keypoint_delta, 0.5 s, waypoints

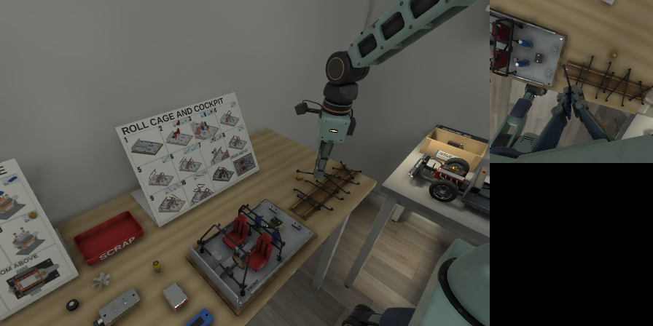R 222 424 560, 0 100 1, 22 -1 98, 3. Base. Camera 596, 2 59 81, 100 -4 0

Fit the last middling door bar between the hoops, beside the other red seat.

R396502344512499503488500493
